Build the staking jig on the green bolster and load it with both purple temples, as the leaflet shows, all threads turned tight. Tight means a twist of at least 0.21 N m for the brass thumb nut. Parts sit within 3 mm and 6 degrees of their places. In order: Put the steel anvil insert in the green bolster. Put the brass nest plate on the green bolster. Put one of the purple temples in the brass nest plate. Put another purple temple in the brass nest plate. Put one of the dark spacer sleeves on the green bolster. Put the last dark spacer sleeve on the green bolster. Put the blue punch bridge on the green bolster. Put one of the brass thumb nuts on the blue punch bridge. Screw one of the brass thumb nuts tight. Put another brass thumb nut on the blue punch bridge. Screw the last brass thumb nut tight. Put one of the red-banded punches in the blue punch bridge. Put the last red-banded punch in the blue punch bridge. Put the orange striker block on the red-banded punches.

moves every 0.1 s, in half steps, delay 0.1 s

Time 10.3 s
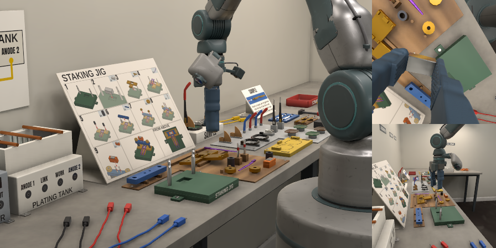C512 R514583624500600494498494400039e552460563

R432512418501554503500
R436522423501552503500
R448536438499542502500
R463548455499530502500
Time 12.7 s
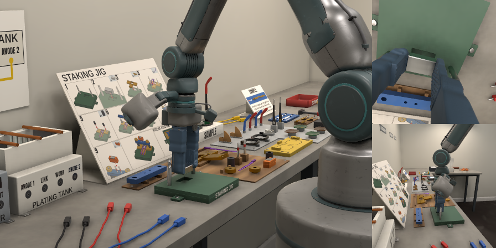C512 R495603602495600495447494415039e538464562

hold
hold
R501506498
R501514498
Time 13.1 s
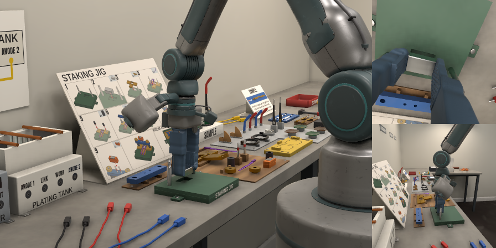C512 R495604602495600495447494415039e538465562

R501518498
R503516499499500502510
R503508499499500502506
hold
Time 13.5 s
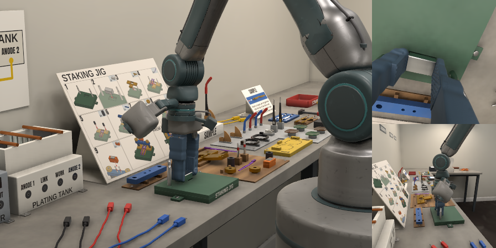C512 R494608602495600495447493415041e536466564

hold
R501498498
R499498497
R501498496
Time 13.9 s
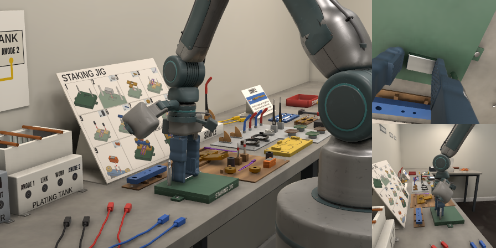C512 R495608602495600495447493415045e536467564

hold
R501498498
hold
hold
R501484498
